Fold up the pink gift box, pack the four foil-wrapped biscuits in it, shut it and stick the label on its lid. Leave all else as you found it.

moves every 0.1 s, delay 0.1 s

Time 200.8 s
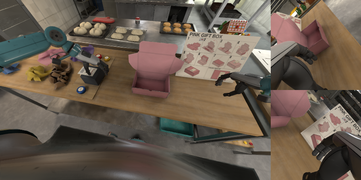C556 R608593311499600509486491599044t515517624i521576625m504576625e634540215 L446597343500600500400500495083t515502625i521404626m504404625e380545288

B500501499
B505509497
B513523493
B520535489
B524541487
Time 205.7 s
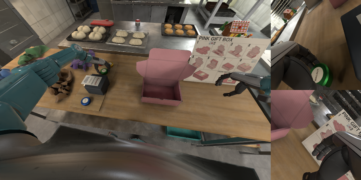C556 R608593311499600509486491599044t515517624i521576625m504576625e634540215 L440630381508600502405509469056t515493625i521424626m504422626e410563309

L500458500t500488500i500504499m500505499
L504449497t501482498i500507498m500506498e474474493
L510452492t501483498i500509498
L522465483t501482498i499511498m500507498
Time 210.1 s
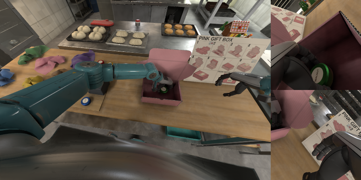C556 R608593311499600509486491599044t515517624i521576625m504576625e634540215 L550631336509600502402509481053t515492625i521425626m504424625e456568312

Lt500501500i500499500m500498500
Lt500501500i500498500m500498500
Lt500502500i500497500m500497500
Lt500508500i500487500m500489500
Lt500511500i500483500m500484500
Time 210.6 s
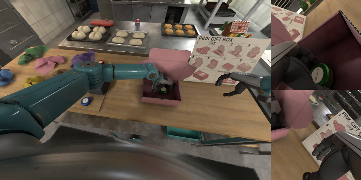C556 R608593311499600509486491599044t515517624i521576625m504576625e634540215 L550631336509600502402509481059t515495625i522421626m504421625e456568312

Li500485500m500485500
Lt500503500
Lt500498500m500497500
hold
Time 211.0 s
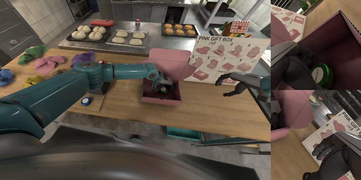C556 R608593311499600509486491599044t515517624i521576625m504576625e634540215 L550631336509600502402509481084t515503625i522404626m504404625e456568312

L500499500
hold
L500486500
L500465500
L493452501e485473512
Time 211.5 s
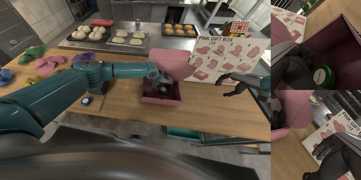C556 R608593311499600509486491599044t515517624i521576625m504576625e634540215 L550627336509600502402509481083t515502625i522404626m504404625e455567312

L482452501
L468464501500499500500
L456480501
L448491501
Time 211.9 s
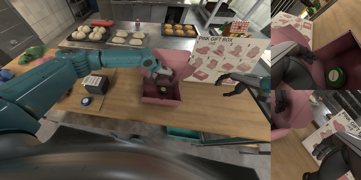C556 R608594311499600509486491599044t515517624i521576625m504576625e634540215 L540610337509600502403509480083t515502625i522404626m504404625e445557317

L445495502499499500500e447494496
L444497502e448493492
L445497502e450493488
L445497502500499501500
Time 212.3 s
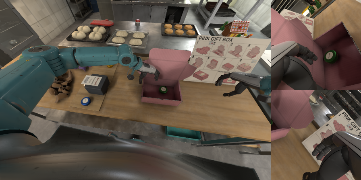C556 R608593311499600509486491599044t515517624i521576625m504576625e634540215 L517607338509600502403509478083t515502625i522404626m504404625e423554316

L444498502
L445498505499498500500
L447498511499496500500
L452498521499492501500
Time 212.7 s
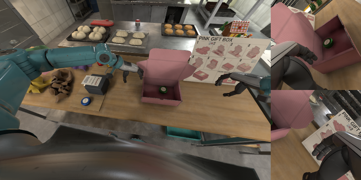C556 R608593311499600509486491599044t515517624i521576625m504576625e634540215 L494606340509600503403509476083t515502625i522404626m504404625e403552308

L459499533499488501500
L465500541500486500500e490493494
L468500545500484500500e497495499
L470500546500483500500e501498501
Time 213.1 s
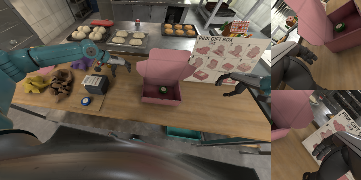C556 R608593311499600509486491599044t515517624i521576625m504576625e634539215 L478605354508600504409509459083t515502625i522404626m504404625e394550303

L471500546500483500500
L471500547501483501500
L471500547501483501500
L471500547501483500500
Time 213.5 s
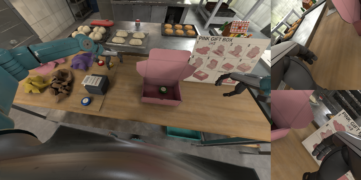C556 R608593311499600509486491599044t515517624i521576625m504576625e634540215 L465606374507600505422509438083t515502625i522404626m504404625e395550304

L471500546501483500500
L471503546501484501500
L472508545500484501500
L478521536500487500500
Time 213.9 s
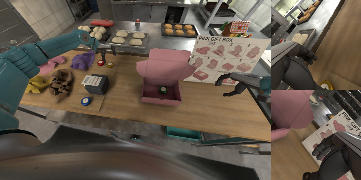C556 R608593311499600509486491599044t515517624i521576625m504576625e634540215 L453607394506600506439508421083t515502625i522404626m504404625e402551308

L488538521501492500500
L495538509
L499521503501499501500
hold
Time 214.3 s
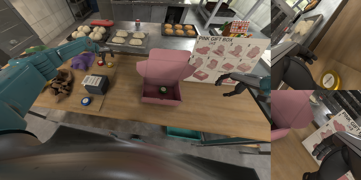C556 R608593311499600509486491599044t515517624i521576625m504576625e634540215 L448619402505600507447509415083t515502625i522404626m504404625e412557312

L501501500
hold
L500502500t500498500i500501500m500503500
L500508499t500496500i500503500m500505500
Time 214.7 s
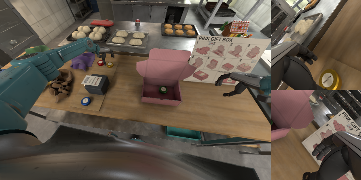C556 R608593311499600509486491599044t515517624i521576625m504576625e634540215 L448620402505600507447509415083t515502625i522404626m504404625e413558312

L500515499
L500519500t500496500i500503500m500505500
L500518500t500496500i500503500m500505500
L501514500i500503500m500505500
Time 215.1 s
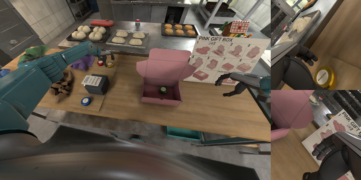C556 R608593311499600509486491599044t515517624i521576625m504576625e634540215 L448626402505600507447509415074t515497625i521408626m504411625e415561312

L500511500t500497500i500503500m500505500
L500508500t500497500i500503500m500505500
L500505500t500497500i500503500m500505500
Lt500497500i500503500m500505500
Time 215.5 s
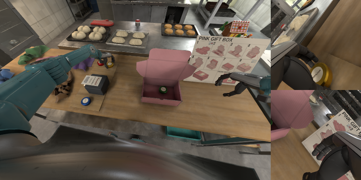C556 R608593311499600509486491599044t515517624i521576625m504576625e634540215 L448630402505600507447509415065t515494625i521412626m504417625e418563312

Lt500496500i500503500m500505500
Li500503500m500505500
Lt500496500i500504500m500505500
Lt500501500m500500499
Li500504500m500499500
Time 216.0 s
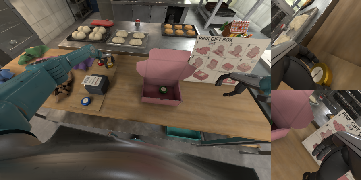C556 R608593311499600509486491599044t515517624i521576625m504576625e634540215 L448630402505600507447509415057t515492625i521417626m504422626e419564312

L500500500i500504500
L500496500i500505500e495495501
L500478500i500505500e484485500
L500458500i500505500e476476499
L502449495500501500500i500506500e474472497
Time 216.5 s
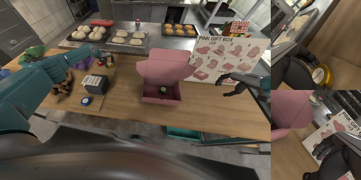C556 R608593311499600509486491599044t515517624i521576625m504576625e634540215 L448627401505600507447509415056t515493625i521423626m504421626e416561312

L506452489500503500500i500506500e475474494
L515465477500507500500i500506500
L523480465500510500500i500507500
L526492458499512500500i500507500
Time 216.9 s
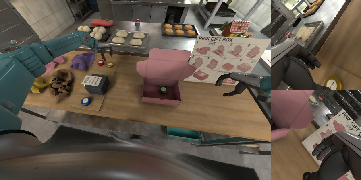C556 R608593311499600509486491599044t515517624i521576625m504576625e634540215 L451608397505600508443509418052t515493625i521430626m504421626e405551310

L528497456499513499500i500507500
L529500455499513499500i500507500
L529501455499513500500i500507500
L529501456499513500500i500507500e491496494
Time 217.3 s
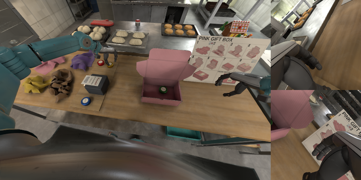C556 R608593311499600509486491599044t515517624i521576625m504576625e634540215 L462605378506600507430509429048t515493625i521438626m504421626e396549304

L529501456500513500500i500507500
L529500456500513499500t500498499i500505499m500501499
L529500456499512499500t500491499i499505497m500504499
L530500457499512500500t500496500i500503499m500503500
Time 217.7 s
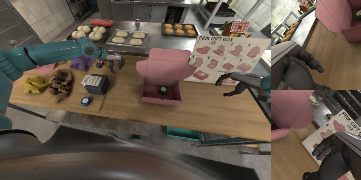C556 R608593311499600509486491599044t515517624i521576625m504576625e634539215 L474605359507600506418509444043t515492624i521447626m504422625e393548302

L532500458499512500500t500493500m500504500
L536501463499510500500t500493500m500504500
L541502469500507500500m500505500
L546503477500504500500t500494500m500505500
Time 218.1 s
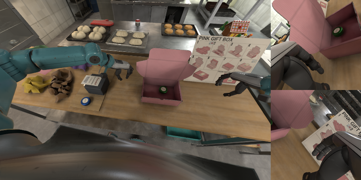C556 R608593311499600509486491599044t515517624i521576625m504576625e634539215 L488605342508600504410509458031t515484624i521449625m504426625e396550304

L549503482500502500500t500494500m500505500e537508520
L551503485500501500500t500495500m500505500e541506520
L551503486500501499500t500495500m500505500
L551503486500501499500t499495500m500505500
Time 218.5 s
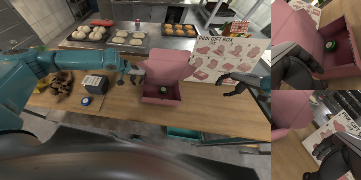C556 R608593311499600509486491599044t515517624i521576625m504576625e634540215 L508607333507600504408508461021t516477624i521450625m504433625e411553312

L550503486t499495500m500505500
L550503486500501500500t500495500m500505500
L551503486t500495500m500505500
L551503486t500495500m500505500e550505502
